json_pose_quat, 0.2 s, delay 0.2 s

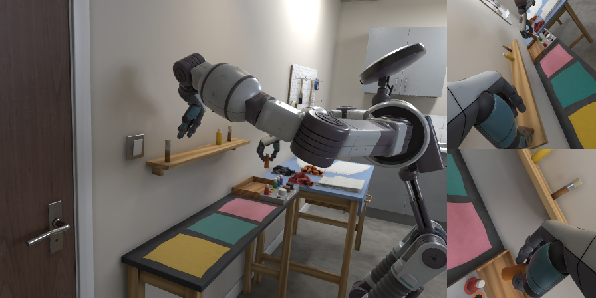R 645 -224 1045, 15 -32 -94, 90 43 0, 19, tips 22 38 153, 30 78 154, 6 78 155. L 706 518 1256, 36 6 -93, -16 99 0, 38, tips 21 -28 154, 30 -87 155, 6 -87 155. Base. Camera 51 1520 1437, 44 -88 -19, -89 -46 6
{"right": {"position": [0.645, -0.224, 1.045], "rotation": [0.152, 0.527, 0.831, -0.095], "gripper": 0.019, "thumb": [0.022, 0.038, 0.153], "index": [0.030, 0.078, 0.154], "middle": [0.006, 0.078, 0.155]}, "left": {"position": [0.706, 0.518, 1.256], "rotation": [0.186, -0.081, 0.979, 0.015], "gripper": 0.038, "thumb": [0.021, -0.028, 0.154], "index": [0.030, -0.087, 0.155], "middle": [0.006, -0.087, 0.155]}, "base": [0.000, 0.000, 0.000]}

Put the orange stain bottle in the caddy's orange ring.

{"right": {"position": [0.639, -0.262, 1.006], "rotation": [0.137, 0.630, 0.755, -0.117], "gripper": 0.005, "thumb": [0.023, 0.049, 0.150], "index": [0.030, 0.072, 0.152], "middle": [0.006, 0.072, 0.153]}}
